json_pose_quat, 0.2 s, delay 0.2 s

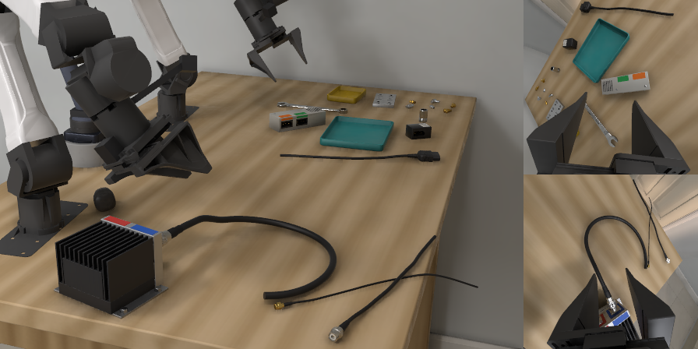R 319 -328 134, 56 16 -81, 75 -51 41, 48. L 316 343 121, 58 -20 -79, -79 -38 -48, 75. Camera 636 -1279 510, -21 91 -36, 97 23 1
{"right": {"position": [0.319, -0.328, 0.134], "rotation": [0.077, 0.818, 0.488, 0.296], "gripper": 0.048}, "left": {"position": [0.316, 0.343, 0.121], "rotation": [0.091, -0.770, 0.550, -0.310], "gripper": 0.075}}

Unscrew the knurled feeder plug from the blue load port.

{"right": {"position": [0.308, -0.331, 0.137], "rotation": [0.154, 0.682, 0.683, 0.212], "gripper": 0.035}}
